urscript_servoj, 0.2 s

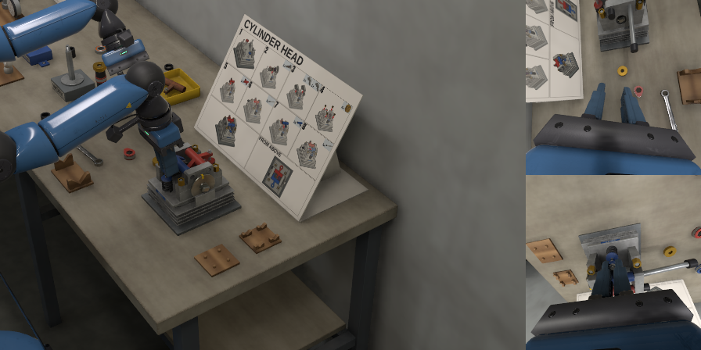R joints -13 10 94 0 -94 2, 520 -115 977, 16 3 -99, -20 98 0, 10. L joints 4 10 91 33 -89 82, 543 127 998, 21 -53 -82, -96 4 -27, 31. Torso joints 845. Base. Camera 112 -1504 2076, 32 72 -61, 92 -40 1
servoj([-0.2294, 0.1687, 1.6422, -0.0084, -1.6475, 0.0310]) # right
rq_move(229) # right
servoj([0.0714, 0.1753, 1.5842, 0.5744, -1.5604, 1.4306]) # left
rq_move(172) # left
set_torso([0.845])
set_base([0.000, 0.000, 0.0000])

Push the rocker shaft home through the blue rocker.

servoj([-0.2295, 0.1680, 1.6440, -0.0084, -1.6475, 0.0311]) # right
rq_move(255) # right
servoj([0.0598, 0.1286, 1.5388, 0.7574, -1.5099, 1.6090]) # left
